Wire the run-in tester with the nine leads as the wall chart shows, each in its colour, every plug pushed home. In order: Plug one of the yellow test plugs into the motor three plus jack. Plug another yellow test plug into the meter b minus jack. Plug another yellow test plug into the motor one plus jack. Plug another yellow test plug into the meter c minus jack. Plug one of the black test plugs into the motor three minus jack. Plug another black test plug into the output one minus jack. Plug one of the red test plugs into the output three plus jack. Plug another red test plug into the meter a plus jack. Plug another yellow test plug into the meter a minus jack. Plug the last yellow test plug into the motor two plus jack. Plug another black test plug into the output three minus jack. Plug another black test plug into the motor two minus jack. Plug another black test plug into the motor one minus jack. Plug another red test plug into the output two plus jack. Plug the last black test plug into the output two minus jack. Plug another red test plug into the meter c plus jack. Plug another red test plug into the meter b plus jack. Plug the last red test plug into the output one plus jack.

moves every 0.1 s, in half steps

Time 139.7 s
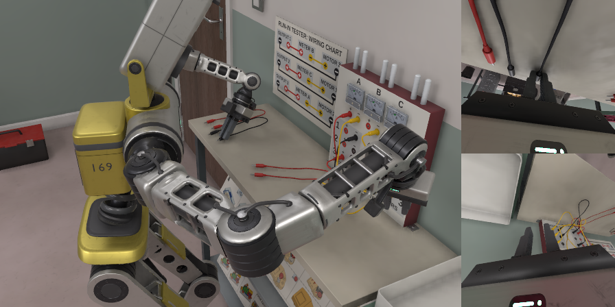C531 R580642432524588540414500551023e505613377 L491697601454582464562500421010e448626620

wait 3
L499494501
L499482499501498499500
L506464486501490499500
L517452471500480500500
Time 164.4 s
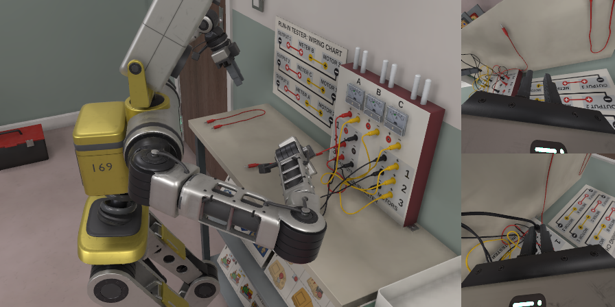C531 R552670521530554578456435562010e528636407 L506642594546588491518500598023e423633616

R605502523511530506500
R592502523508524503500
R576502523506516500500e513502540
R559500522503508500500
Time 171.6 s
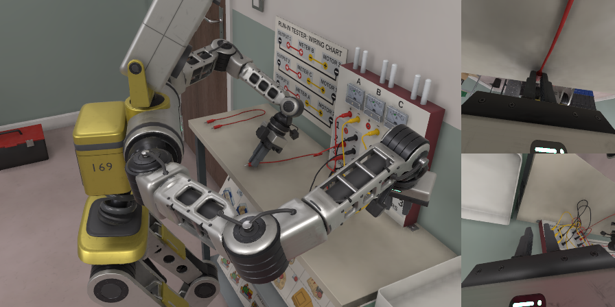C531 R581642432523588540414500551023e507617378 L514694556445582482530499405010e491623605

L508444485500480500500
L517432471500462500500
L523426460500446503500
L526424451499436501500e478474512
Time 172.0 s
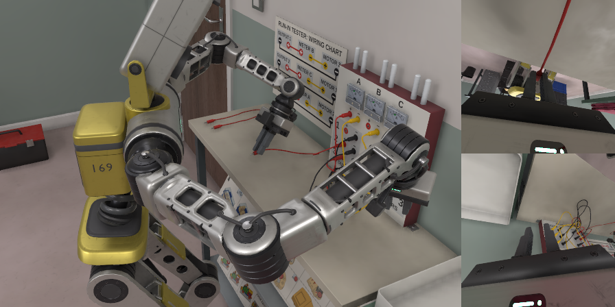C531 R581642432524588540414500551023e507617378 L518679549454582466560500420010e487617607

L529422449500432500500e474470513
L530422447500430500500e471470513
L529422446499430501500e470470512
L529422446499430501500e474470507
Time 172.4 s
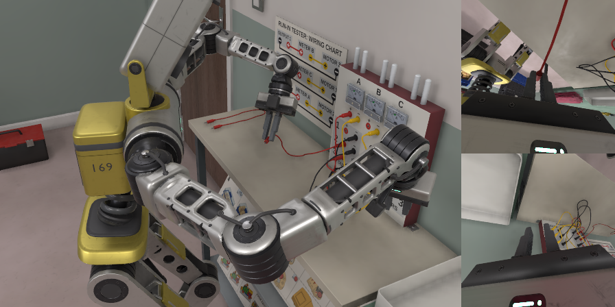C531 R581642432523588540414500551023e507617378 L525661537478582447592500461010e481610610

L530422447499428501500e479466503
L529422449499428501500e482460498
L529424449500430500500e488450490
L535434449500430500500
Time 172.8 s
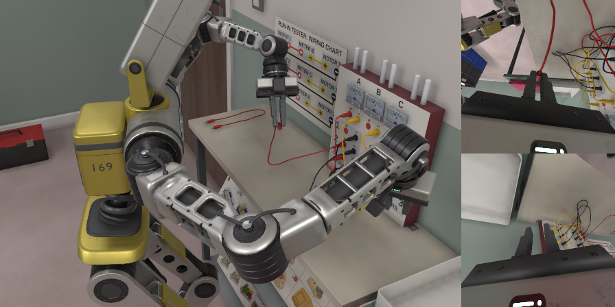C531 R581642432523588540414500551023e507617378 L532644525509582443599500515010e477601609

L542446451499428501500
L553470457499428501500
L561492460500430500500e522426441
L567504463500428500500e526418422
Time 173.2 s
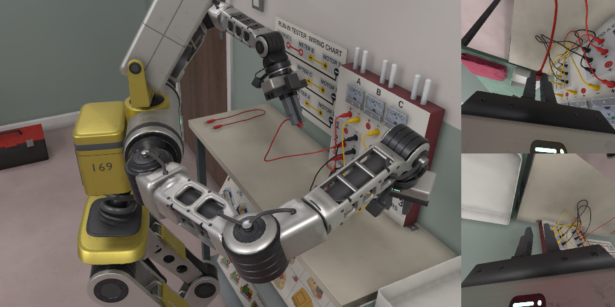C531 R581642432523588540414500551023e507617378 L544639516536582455577500564010e481586600

L569508466500428500500e529418402
L572512466500428500500e540434393
L572514466500428500500e547456389
L572514466499428501500e546468379
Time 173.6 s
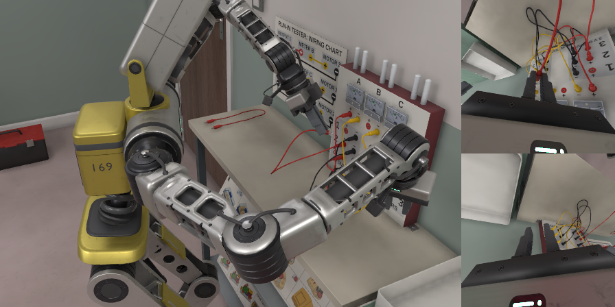C531 R581642432524588540414500551023e507617378 L560642508554582480533501594010e489572577

L572512466500428500500e542480369
L572512466501428501500e542500366
L572512466500430500500e550528380
L568512473500436500500e553550404
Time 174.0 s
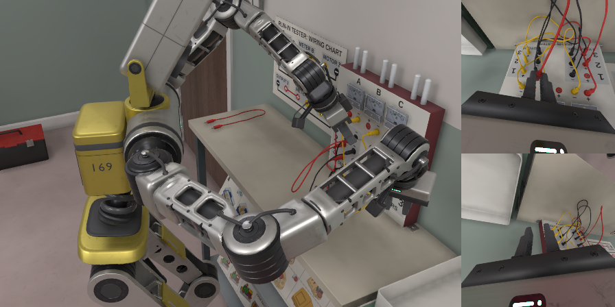C531 R581642432524588540414500551023e507617378 L576644501556582511481501598010e500572549

L564512481500448500500e550562424
L557508494500466500500e541560456
L551504508500484500500e533552483
L543502517500494500500e525542501
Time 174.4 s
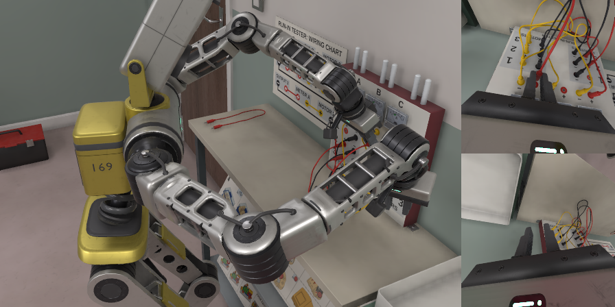C531 R581642432524588540414500551023e507617378 L588645500552582523459500591010e509585539

L538502517
L529502514
L521502511
L514500506
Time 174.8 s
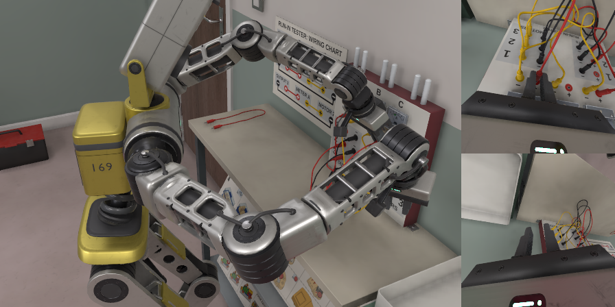C531 R580642432524588540414500551023e507617378 L593645503552582523459500591010e512590539

L513500505
hold
hold
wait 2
L506502500
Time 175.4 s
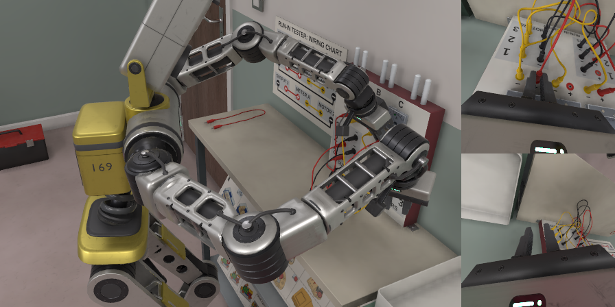C531 R581642432524588540414500551023e507617378 L594645504552582523459500591010e513591538

L508502503
L508502503
hold
hold
L514500506502500496500
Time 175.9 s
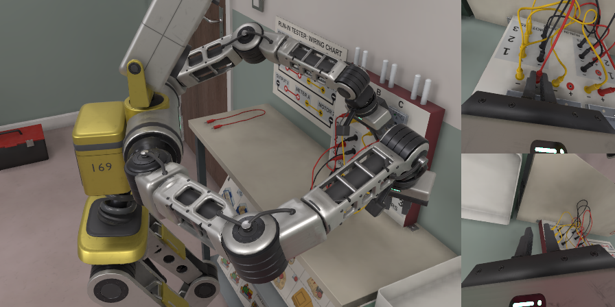C531 R580642432524588540414500551023e507617378 L595645504551583523459500591010e513591538

L519500512502500493500
L525500515502500493500e507512510
L528500518502500493500e508514509
Le505510506
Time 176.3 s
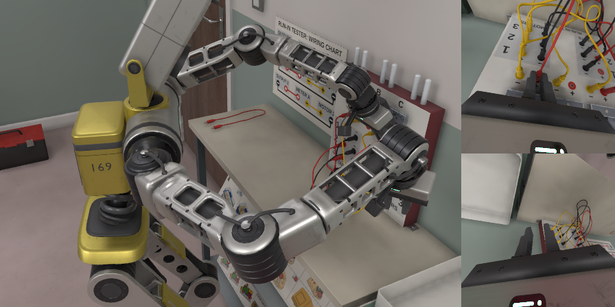C531 R580642432524588540414500551023e507617378 L596645504553582523459500591010e514593539

hold
hold
hold
L519500515503498494513
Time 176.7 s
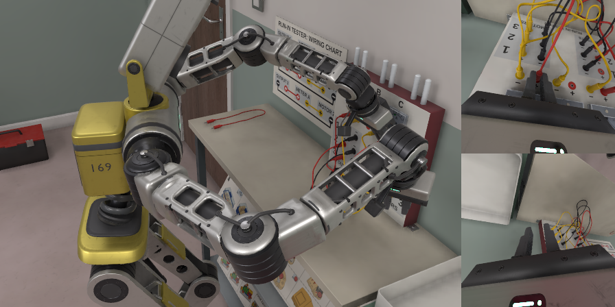C531 R580642432524588540414500551023e507617378 L596645504553582523460500591010e514594539

L517500512502500496500
L507502505
L500502500500500500500
L492498494499500501500
